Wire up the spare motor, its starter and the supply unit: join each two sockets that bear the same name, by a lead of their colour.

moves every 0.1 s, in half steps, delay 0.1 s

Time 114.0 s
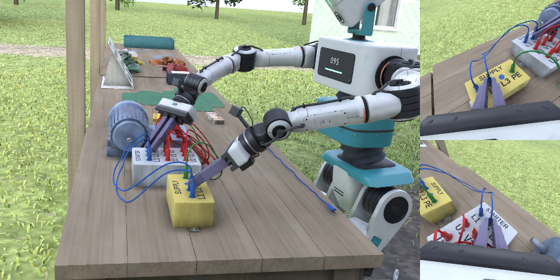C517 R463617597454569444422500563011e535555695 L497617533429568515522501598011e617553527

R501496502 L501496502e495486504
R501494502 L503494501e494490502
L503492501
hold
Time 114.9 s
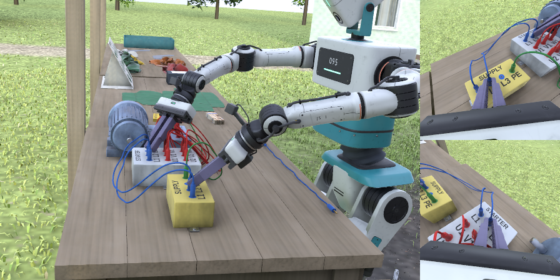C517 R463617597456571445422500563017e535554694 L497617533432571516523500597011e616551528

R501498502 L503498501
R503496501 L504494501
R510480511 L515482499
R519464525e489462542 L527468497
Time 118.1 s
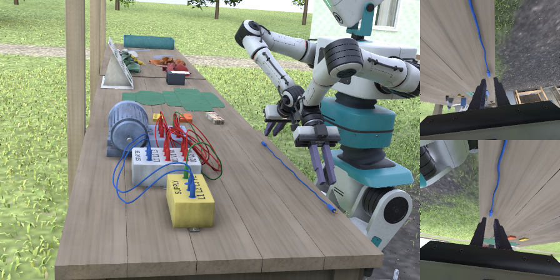C517 R567624689486569571402500480022e538533689 L594624568516569430598500522022e587533554

R500500500
hold
hold
hold
R493520517 L499520479
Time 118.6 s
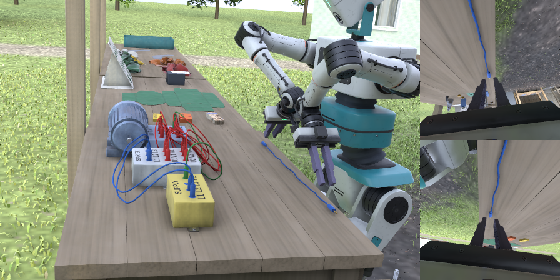C517 R567624689486569570402500480022e538533689 L594624568516570430598500521022e587534554

R487540536 L500540460
R486548550 L507548447
R488544551 L509544448
R494534536 L507534466
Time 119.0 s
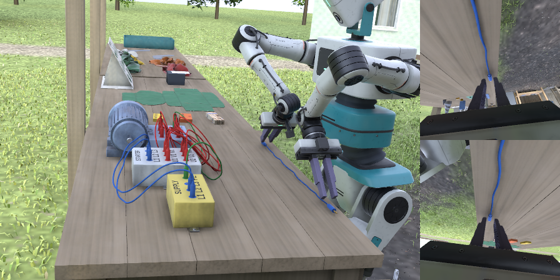C517 R564633699486569571402500480022e536538694 L595633557516569430598500522022e591538548

R497522516 L504522486
R499510503 L501510496
L500504500
hold
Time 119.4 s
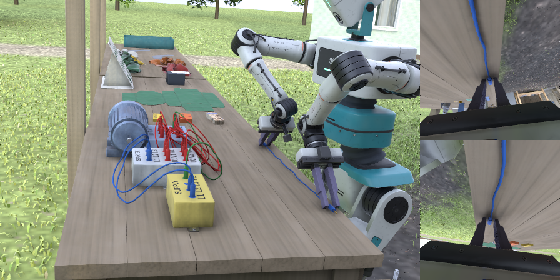C517 R564636701486569571402500480022e535540695 L595636555516569430598500522022e592540547

R500502500500500500478 L500502500500500500478
hold
hold
hold
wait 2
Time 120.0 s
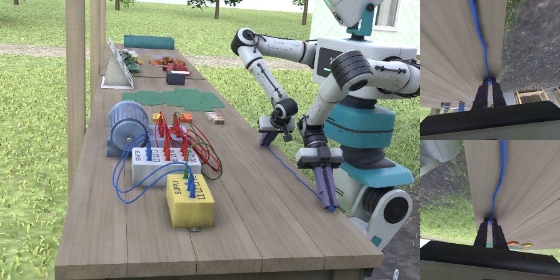C517 R564636701485569571402500480011e535540695 L595636555515569430598500521012e592540547

hold
hold
R500482494e503478497 L501486504
R502462489498500501500e508468497 L500468511
R503444484496500501500 L496454514501498502500
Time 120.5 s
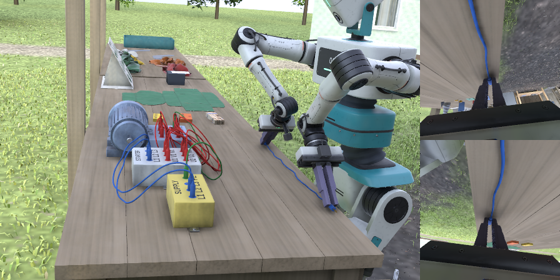C517 R564631699485570570402499480011e536536695 L595632557515570430598500522012e592538547

R501432478494502502500 L495444515503496503500
R494422470489506504500 L489436517507494508500e528444488
R484418461483510506500 L482428515514490514500
R464418447475514507500 L469424513520484520500
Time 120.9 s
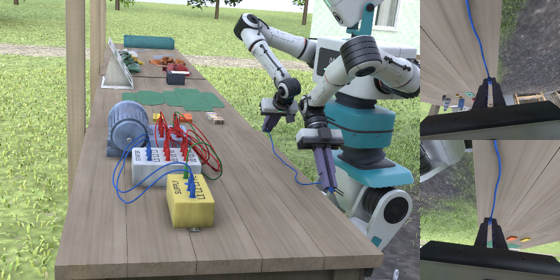C517 R562616693486575564401495484011e538523702 L592619560514575435596505526012e599526544

R444422433467518509500 L452424509526480525500
R426438424464518511500 L432430501526478527500
R412456421462518511500e512476553 L420440495527478529500
R404468420460518512500e508490542 L409454488530478530500
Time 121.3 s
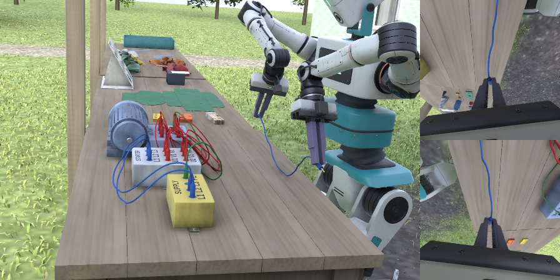C517 R547602677487589544401486500011e542514716 L579604561507588454589516543012e616520535

R401472418460518512500e501500534 L402464482530478532500
R398476417460518512500e498508524 L401472478528478532500
R398478415458520513500e497510516 L399474479528478532500
R398478415458520513500e495514510 L397476479530478532500
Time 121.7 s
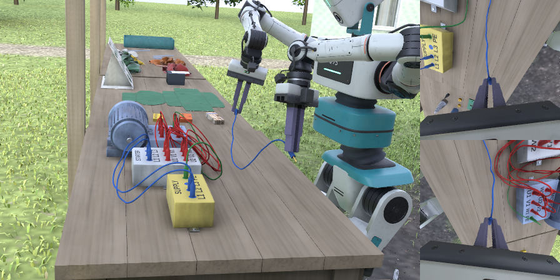C517 R526596660484597518404481520011e542515721 L557597557492597475575522562012e624522530

R398478415458518513500e492516503 L396474477530478532500
R398478415458518513500e490518497 L398476477530476532500
R398478415458520513500e488520491 L399476479530476532500
R397478413458520513500e488524485 L397476479531476534500
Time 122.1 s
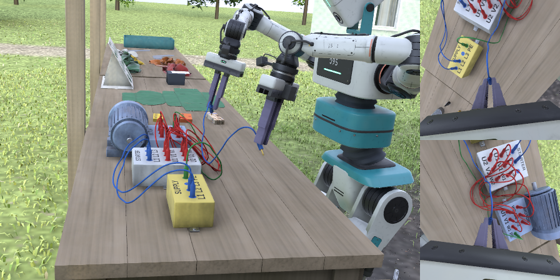C517 R500590640475596488411482542011e540519720 L532590551470595497555520581012e624526528

R397478413457520515500e487528481 L395476478531476534500
R397478413457520515500e488530477 L395480478531476534500
R397480413458520513500e487534469 L395486480530476532500
R399492413458520513500e486540460 L400504480530478532500
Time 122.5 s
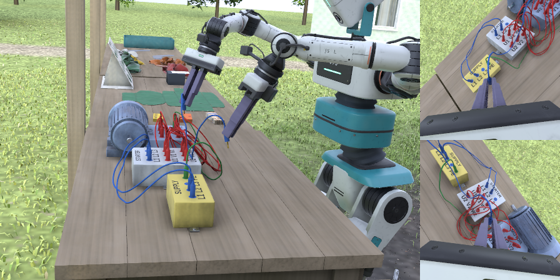C517 R481586624464587467419489558011e537525714 L513586547450586510538512592012e620531528

R402510416460518512500e488544455 L405526483528478530500
R420538429465514510500 L428552487521482524500
R441562449475510509500 L454566495515488518500
R467574467485508505500 L477568500510494509500
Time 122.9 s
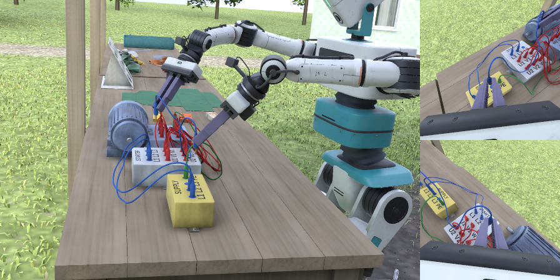C517 R462594609453574451427499568011e534536706 L496597544433573516524501597012e616540528

R487574481492504503500 L492564501506498504500e496526499
R497568492 L497554503
R501556497498500501500 L499544503
R502542499 L501532502
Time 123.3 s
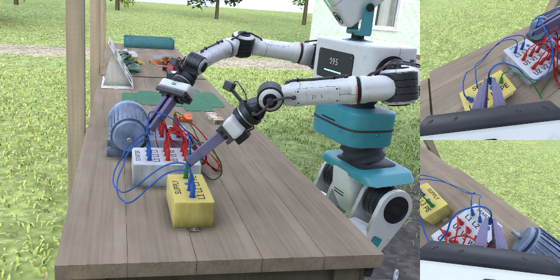C517 R461606607452572450428500569011e533544703 L495607544433572517524499597012e615545528

R502528499 L503522501
R502514499 L503512501
hold
hold
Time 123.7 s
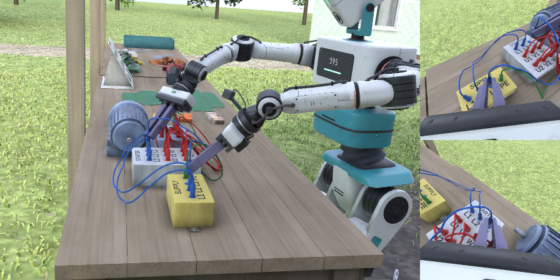C517 R461610607452572450428500569011e533546703 L496610544433572517524499597012e615547528

R500500500
hold
hold
hold
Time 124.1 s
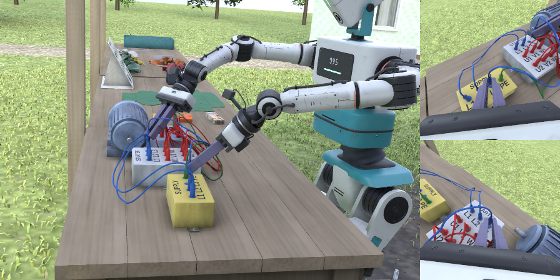C517 R461610607452572450428500569011e533546703 L496610544433572517524499597012e615547528

hold
hold
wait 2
R500506500 L498506501499498503500
R502510499498500501500 L498510501
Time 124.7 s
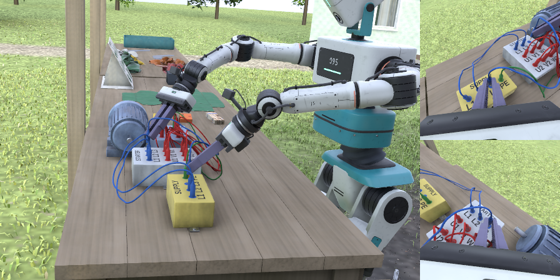C517 R461611607452572450428500569011e533546703 L495611544432571516523500597012e615547528

R502512499 L500512500501500502500
R500514500e501496496 L500510500
R499514498e499502492 L499512498
R499514498e500504494 L500514500
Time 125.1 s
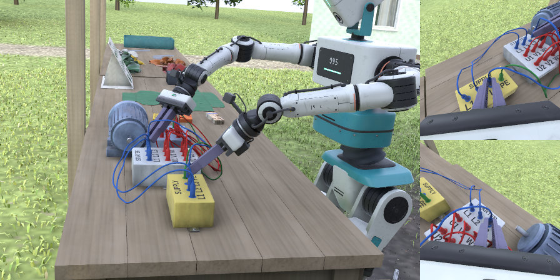C517 R461613607452571449428500569011e533547703 L495613544432571516523500597012e615548528

R500516500e499510498 L500514500
R500514500501500502500e499510498 L500514500
Re499506496
hold
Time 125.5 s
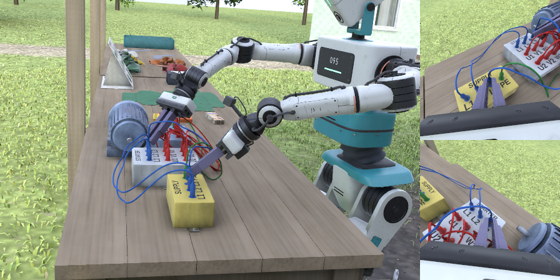C517 R461614607451571449428500569011e533548703 L495614544431570516523500597012e615549528

L500510500
hold
hold
R502522499 L500520500
R502532499 L503532501
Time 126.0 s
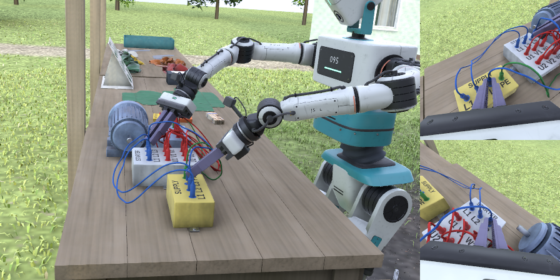C517 R461614607451571449428500569011e533548703 L495614544431570516523500597012e614549529

R504540499 L504538501
R506546500 L504546501
R507552502 L507554502
R507558502 L509556501
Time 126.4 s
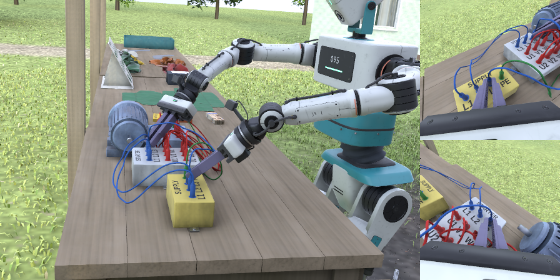C517 R461617607449568448428499569011e533550703 L495616544428568516523501597012e615551528

R509552501 L509552501
R509550501 L509548501
R507538502 L507538502
R504524501 L504522501
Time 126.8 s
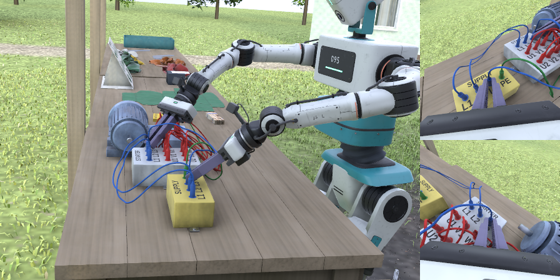C517 R461617607449568447428499569011e533550703 L495617544428567516523501597012e615551528

R503508501 L503508501
R500496500 L502496499
R500494500 L502494499
hold
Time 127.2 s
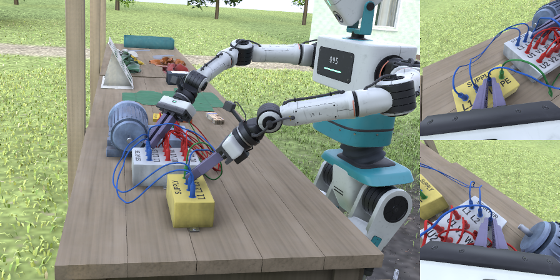C517 R461617607451571449428500569011e533550703 L495617544431571516523500597012e614550529

hold
R502496499500500500511 L502494499500500500511
R503498501 L502496499
L502498499
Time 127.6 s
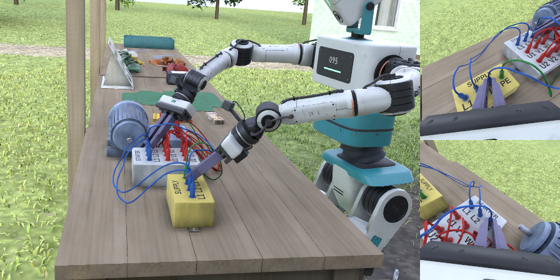C517 R461617607451571449428500569011e533550702 L495617544431571517523500597023e614550529

R501500502 L502500499
R502500499
R502498499 L502498499
R509484507 L512484498
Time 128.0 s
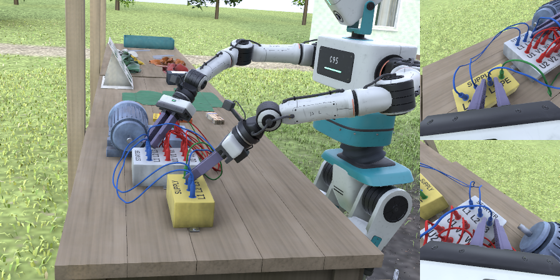C517 R461617607451571449428500569022e533550703 L495616544432571517523500597023e614550529

R517470519e497466529 L526470495e528476488
R528458526 L536458494
R533452528 L542452493
R539446531 L551444495
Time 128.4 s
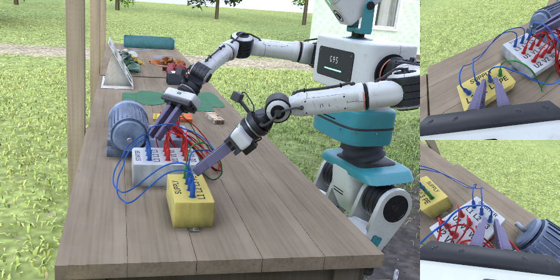C517 R466608612451571449428500569022e533542711 L502608542431571516523500597023e622545525

R543436531 L556436495
R547432532e510450547 L556430495
R546434528502500499540 L554432498500500500540
R540440524501500497540 L548440498499500498540e549482493
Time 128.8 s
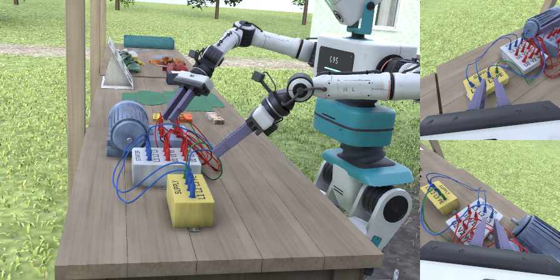C517 R476594619451571450428499569022e535532722 L515593541431571516523500597023e636541522

R535446520499500498540 L542448498499500498540e541484496
R529458517500500500540 L534458501500502500540e531492498
R524468513500500500540 L528468501500502500540
R516474509500500500540 L519476500502500499540
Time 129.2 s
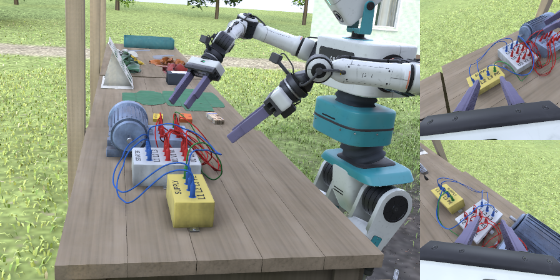C517 R483584622451571449428500569062e538526728 L523584541431571516523501597063e643539521

R511482507502500499540 L513482500502500499540
R505492502502500499540 L506492500500500500540
R502498499500500500540 L500498500500500500534
R500502500499500498540
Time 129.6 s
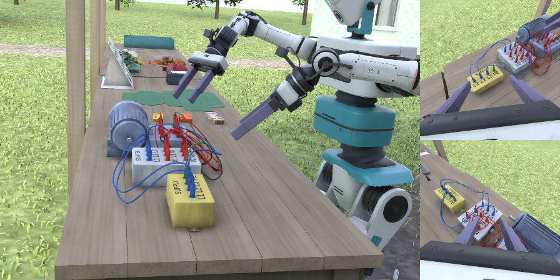C517 R485581623451571450428499569075e538525729 L524581541431571516523500597128e645539521

R498502501499500498540 L500500500
R498500501500500500532
R500500500 L500500500
hold
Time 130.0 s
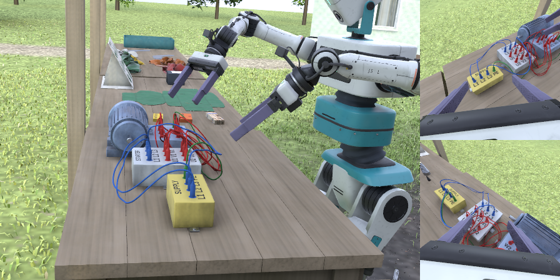C517 R484581623451571450428500569117e538525729 L524581541431571516523500597128e645539521

hold
hold
hold
hold
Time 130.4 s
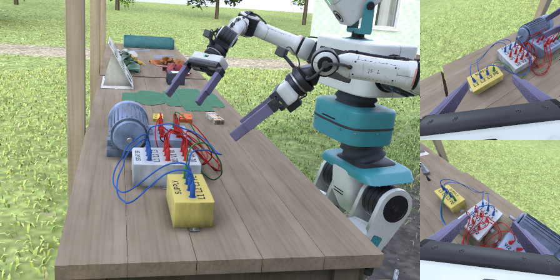C517 R484581623451571450428500569128e538525729 L524581541431571516523500597128e645539521

hold
hold
hold
hold
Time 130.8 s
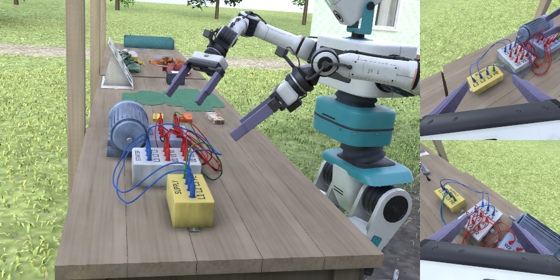C517 R484581623451571450428500569128e538525729 L524581541431571516523500597128e645539521

done
